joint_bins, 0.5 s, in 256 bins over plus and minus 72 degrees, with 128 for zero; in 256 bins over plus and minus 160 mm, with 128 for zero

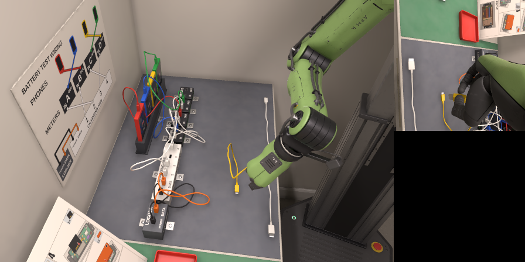R joints -13 26 117 -103 28, 295 -345 163, -52 -15 -84, 76 -52 -38, 0, tips 18 36 107, 19 55 108, 7 45 64, -10 42 56. Torso joints 925. Base. Camera 798 -311 824, -63 -27 -73, -39 92 0

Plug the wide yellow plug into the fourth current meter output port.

128 128 128 128 128 0 128 128 128 128 128 128 128 128 128 128 128 128 128 128 128 141
